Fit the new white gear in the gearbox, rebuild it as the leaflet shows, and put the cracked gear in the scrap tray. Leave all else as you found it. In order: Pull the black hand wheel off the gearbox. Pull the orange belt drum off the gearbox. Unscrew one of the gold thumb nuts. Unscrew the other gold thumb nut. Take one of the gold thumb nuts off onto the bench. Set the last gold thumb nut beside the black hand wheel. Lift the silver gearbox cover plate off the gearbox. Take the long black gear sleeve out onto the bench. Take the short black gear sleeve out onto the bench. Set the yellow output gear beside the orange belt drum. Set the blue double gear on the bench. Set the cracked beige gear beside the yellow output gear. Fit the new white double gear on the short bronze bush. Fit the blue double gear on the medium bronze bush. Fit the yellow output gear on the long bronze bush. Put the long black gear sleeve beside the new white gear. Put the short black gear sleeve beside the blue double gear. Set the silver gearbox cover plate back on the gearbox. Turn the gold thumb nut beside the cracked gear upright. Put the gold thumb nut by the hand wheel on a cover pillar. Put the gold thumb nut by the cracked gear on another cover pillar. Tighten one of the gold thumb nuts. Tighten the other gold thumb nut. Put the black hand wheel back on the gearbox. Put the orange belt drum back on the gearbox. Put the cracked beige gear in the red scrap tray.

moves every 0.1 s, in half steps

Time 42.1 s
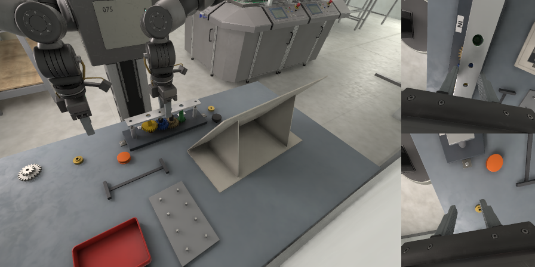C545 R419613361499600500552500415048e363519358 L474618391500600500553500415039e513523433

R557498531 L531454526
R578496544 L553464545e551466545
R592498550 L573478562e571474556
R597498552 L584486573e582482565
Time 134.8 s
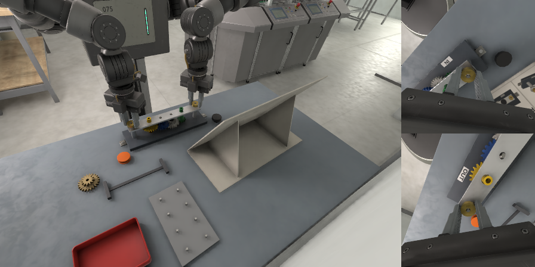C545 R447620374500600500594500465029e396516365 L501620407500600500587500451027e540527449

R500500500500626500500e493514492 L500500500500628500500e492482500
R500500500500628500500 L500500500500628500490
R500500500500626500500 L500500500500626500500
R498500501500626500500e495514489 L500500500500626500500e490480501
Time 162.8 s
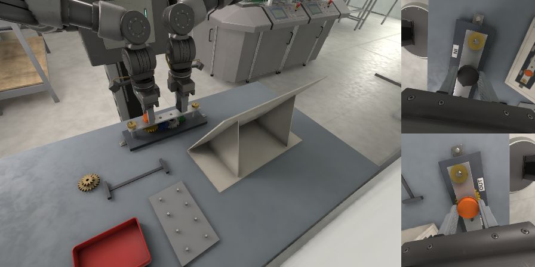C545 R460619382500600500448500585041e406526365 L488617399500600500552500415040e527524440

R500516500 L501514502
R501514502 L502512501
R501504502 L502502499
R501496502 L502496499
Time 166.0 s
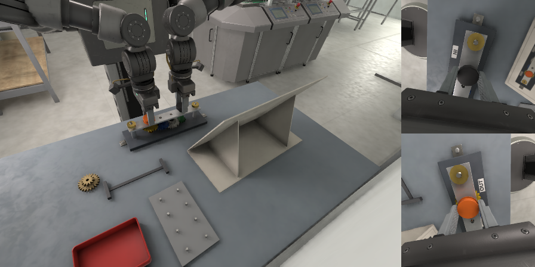C545 R460620382500600500448500585041e406527364 L488618399500600500552500415040e528525440

hold
R500500500
hold
hold
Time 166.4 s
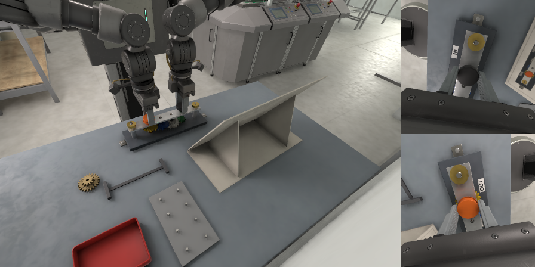C545 R460620382500600500448500585041e406527364 L488618399500600500552500415040e528525440

hold
R501500502500500500516 L500496500
L498494501
L498498501
L501508502
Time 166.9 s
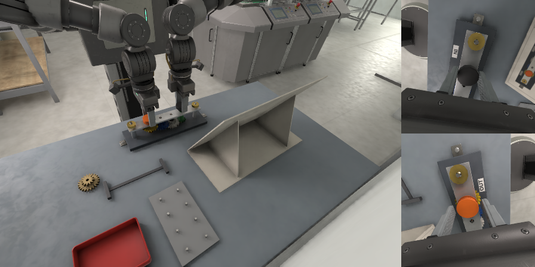C545 R460620382500600500448500585057e406527364 L488617399500600500552500415040e528525440

L500512500
L500512500
L500502500
R499500498 L500496500
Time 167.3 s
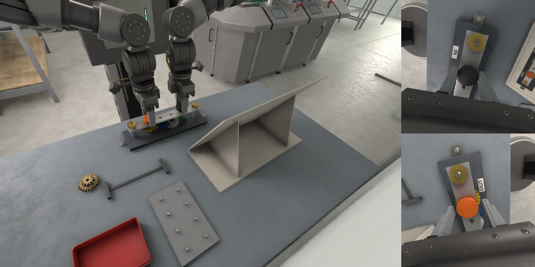C545 R460620382500600500448500585057e406527364 L488618399500600500552500415040e528526440

hold
L500496500
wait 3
L500500500
hold
hold
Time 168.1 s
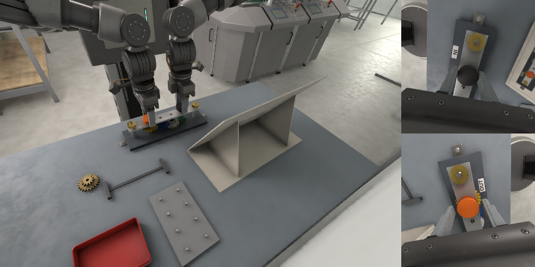C545 R460620382500600500448500585057e406527364 L488618399500600500552500415040e528526440

hold
L500500500500500500516
hold
hold
hold
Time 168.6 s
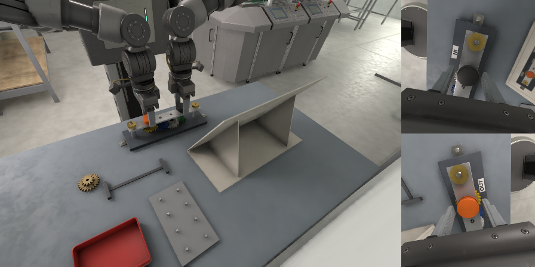C545 R460620382500600500448500585057e406527364 L488618399500600500552500415056e528526440

R500498500 L500498500
R500484500 L501484502
R500466500501498502500 L501468502
R493462492501482502500 L507460510
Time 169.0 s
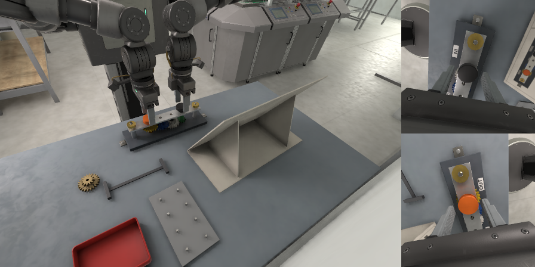C545 R460616382500600500446500584057e406525365 L488614399500600500552500415056e528524441

R483472478500462500503 L518462524
R471486459500434500500 L537474545
R461496441500408500500e455480490 L552484564
R454500428500392500495e448482488 L563488579
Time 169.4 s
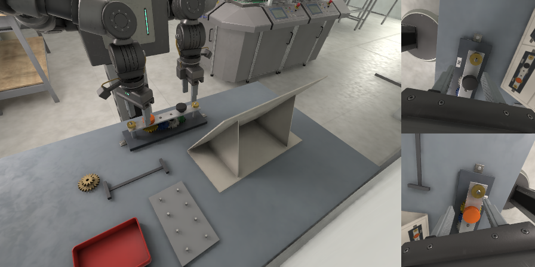C545 R454613372500600500411499546060e399520364 L496609410500600500552500415056e535520449

R452502424500384500500e447484489 L568488586
R450506425499382498500e451488490 L568486586
R449512426500380500505e456490492 L568488586
R450514425498382501500e462494492 L565488585
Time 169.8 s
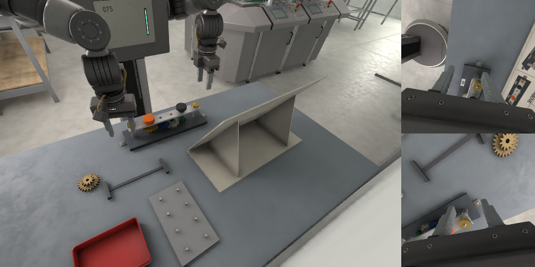C545 R443615357500600501406500466054e389518362 L510607427500600499552499415056e549518467

R450518425498382501500e467498493 L564490581e543488596
R450518425499384498500e469498493 L552492564e526476580
R451518427500386500500e467512487 L534494544e512482555
R451518427500388500503e466524483 L518496524
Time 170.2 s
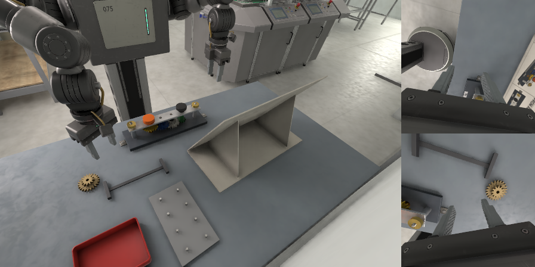C545 R433619342500600500461500408054e382518360 L520605439500600500552500415056e556515483

R451522427500388500500e468528483 L507498508
R457520433500396500500e470532482
R464520444500412500496e471542479
R474524462500436500500e478544482
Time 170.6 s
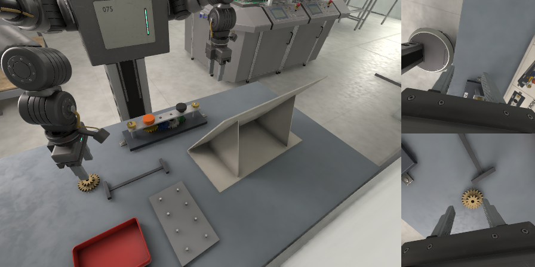C545 R425623329500600501527501404057e376525356 L520605440500600500552500415056e556515485

R485530479498466501500e487542485
R496526493498486501500e493532490
R499514498e496516495
hold
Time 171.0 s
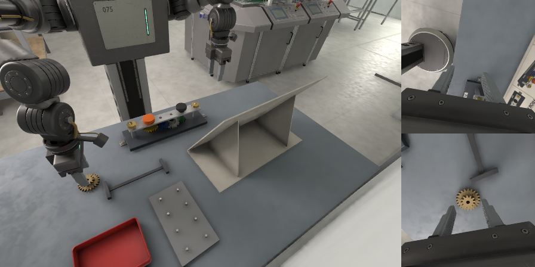C545 R424627327500600500537500407053e374532354 L520605439500600500552500415056e556515485

hold
hold
hold
R500516500500486500497e496516495
R498532501499474498496e495530491
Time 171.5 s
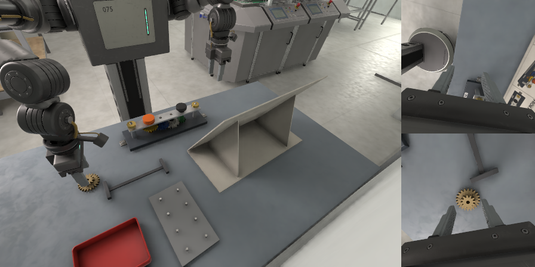C545 R424628327500600500540500408053e374533353 L520605440500600500552500415056e556515485

R498540501501474498506e493538490
R498536499502484499500e495540491
R500522500500492500500e500528494
hold
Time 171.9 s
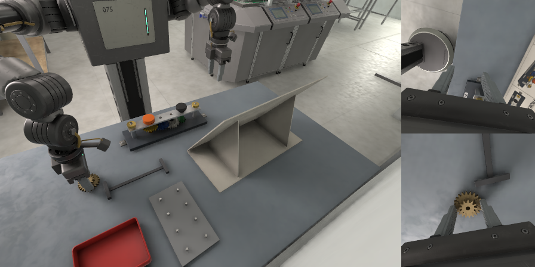C545 R423635327500600500552500414049e373540351 L520605439500600500552500415056e556515485

hold
R499500502500500500474
hold
hold
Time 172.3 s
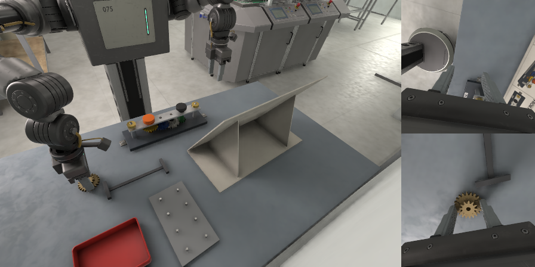C545 R423635327500600500552500415042e373540351 L520605440500600500552500415056e556515485

hold
hold
hold
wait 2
R499486498
